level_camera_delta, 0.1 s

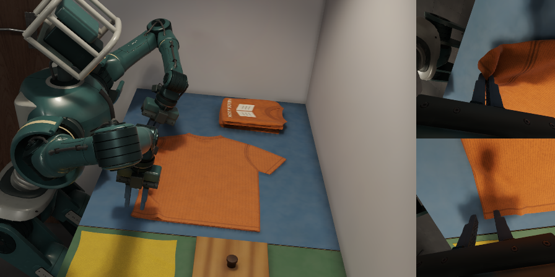R -135 871 1081, -10 99 -6, 99 10 -7, 31. L -134 840 1393, -39 92 -8, 90 40 18, 4. Base. Camera 1708, 4 51 86, 100 -8 0

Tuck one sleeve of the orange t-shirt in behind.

R510502500497499493500 L500500500500500500496
